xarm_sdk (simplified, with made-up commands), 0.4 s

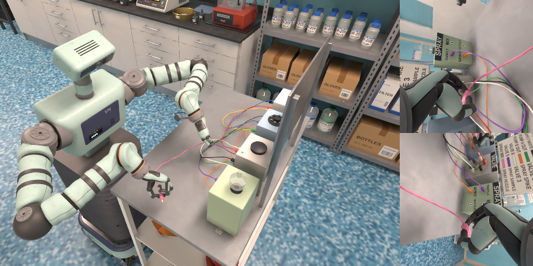R 516 -112 100, 35 -34 -87, 69 72 -1, 3, tips 14 28 90, 15 49 92, 6 38 53. L 518 203 107, 30 37 -88, -76 65 1, 3, tips 15 -27 90, 16 -49 91, 5 -38 53. Base. Camera 881 -459 864, -39 62 -68, 84 54 1
right.set_servo_cartesian([516.4, -111.5, 100.3, -179.4, 29.0, 136.7])
right.set_gripper_position(31)
right.move_thumb(13.6, 28.0, 90.3)
right.move_index(15.2, 49.0, 91.7)
right.move_middle(5.6, 38.1, 52.8)
left.set_servo_cartesian([517.7, 202.6, 107.1, 179.1, 28.7, -131.1])
left.set_gripper_position(36)
left.move_thumb(14.6, -27.3, 89.9)
left.move_index(15.7, -48.7, 91.0)
left.move_middle(5.2, -38.1, 52.5)
base.move(0.0, 0.0, 0.0)

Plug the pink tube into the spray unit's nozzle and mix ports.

right.set_servo_cartesian([538.2, -81.4, 86.1, -179.9, 28.3, 150.1])
right.set_gripper_position(0)
right.move_thumb(13.8, 33.1, 88.3)
right.move_index(17.2, 42.0, 87.7)
right.move_middle(5.6, 38.0, 52.9)
left.set_servo_cartesian([549.5, 182.9, 122.7, 179.4, 28.4, -142.2])
left.set_gripper_position(0)
left.move_thumb(14.6, -32.4, 87.9)
left.move_index(16.7, -42.7, 87.0)
left.move_middle(5.2, -38.1, 52.4)
